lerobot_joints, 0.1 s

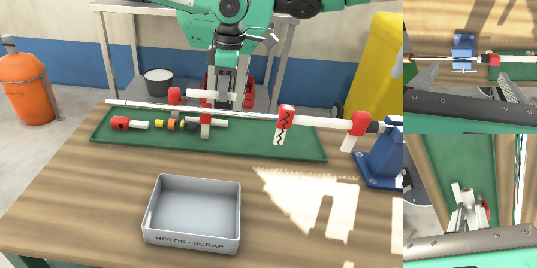R joints 104 7 -98 101 -78 81 -7, 466 91 133, 0 0 -100, 99 16 0, 20. L joints 140 71 -125 102 107 -99 28, 507 474 264, 0 0 -100, 0 -100 0, 110. Torso joints 547. Camera 1035 193 454, -76 -21 -62, -29 96 3
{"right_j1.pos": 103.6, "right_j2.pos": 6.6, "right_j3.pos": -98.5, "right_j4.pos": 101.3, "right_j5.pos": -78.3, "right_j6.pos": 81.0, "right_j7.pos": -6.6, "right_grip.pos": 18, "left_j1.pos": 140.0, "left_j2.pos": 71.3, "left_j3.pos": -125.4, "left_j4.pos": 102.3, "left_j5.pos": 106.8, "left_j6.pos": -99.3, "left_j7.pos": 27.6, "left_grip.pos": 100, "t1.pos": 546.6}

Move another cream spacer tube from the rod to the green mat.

{"right_j1.pos": 103.1, "right_j2.pos": -0.3, "right_j3.pos": -97.7, "right_j4.pos": 96.6, "right_j5.pos": -78.4, "right_j6.pos": 80.9, "right_j7.pos": -4.4, "right_grip.pos": 0, "left_j1.pos": 140.0, "left_j2.pos": 71.3, "left_j3.pos": -125.4, "left_j4.pos": 102.3, "left_j5.pos": 106.9, "left_j6.pos": -99.3, "left_j7.pos": 27.7, "left_grip.pos": 100, "t1.pos": 546.5}
